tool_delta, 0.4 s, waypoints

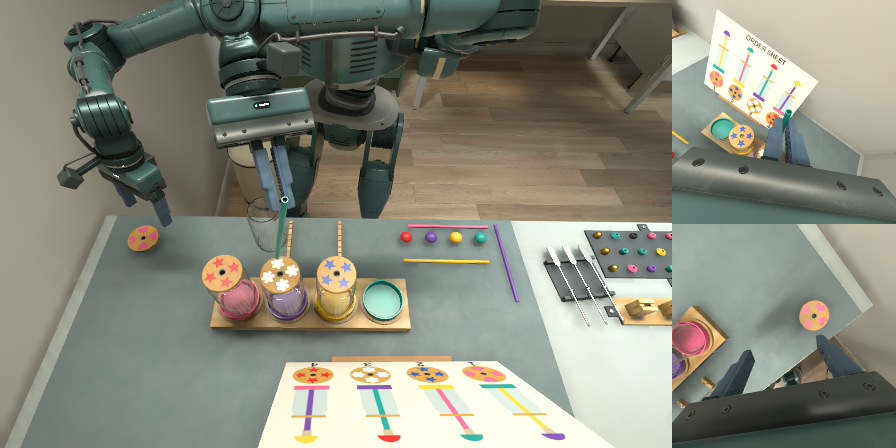R -366 562 385, -8 98 -15, -88 0 48, 86. L -60 329 241, 22 64 -73, -91 -12 -39, 6. Base. Camera 726, 2 84 53, 100 -2 0

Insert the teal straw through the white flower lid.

R500500500 L472520495495520520494 B500500500
